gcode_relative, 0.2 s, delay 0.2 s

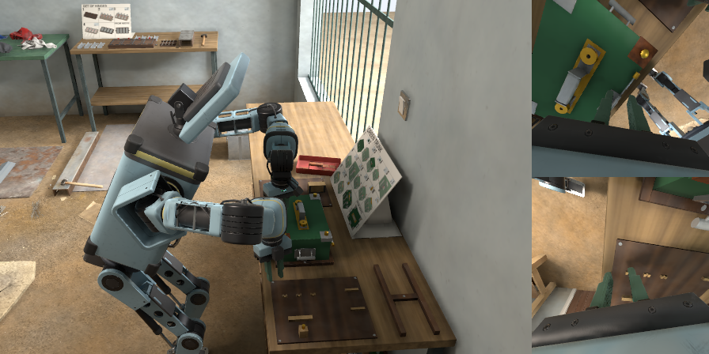R 398 -239 63, 8 -19 -98, 90 44 -1, 28. L 421 -25 152, -1 2 -100, -91 -42 0, 26. Base. Camera 352 -1317 1089, 1 85 -52, 100 -2 0

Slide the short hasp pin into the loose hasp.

T1 G91 G1 X14.0 Y-35.3 Z1.3 A1.7 B2.2 C14.0 S27.7
T2 G91 G1 X-0.2 Y-12.7 Z-2.8 A-0.2 B-0.1 C-6.3 S25.7
